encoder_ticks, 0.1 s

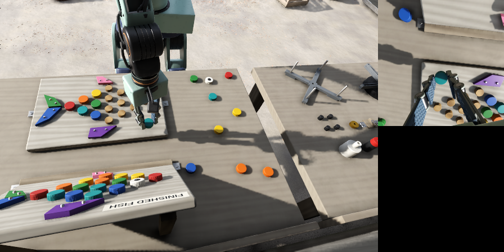R joints 25 36 27 112 -25 38 -8, 483 -26 79, 0 1 -100, 42 -91 -1, 30. Torso joints 349. Base. Camera 868 -23 639, -53 18 -83, 14 98 13
2335,2461,2354,3319,1761,2480,1962,30,349,0,0,2048

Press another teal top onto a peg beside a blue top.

2404,2447,2343,3346,1770,2464,1912,0,349,0,0,2048
